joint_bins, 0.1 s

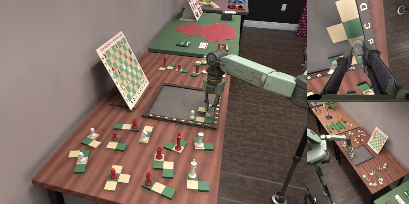R joints -74 98 87 115 82 90 68, 654 123 64, 0 0 -100, -95 33 0, 19. Torso joints 618. Base. Camera 682 1183 731, 19 -83 -53, -97 -23 1

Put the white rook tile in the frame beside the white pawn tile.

127 128 128 128 128 128 128 0 128 128 128 128
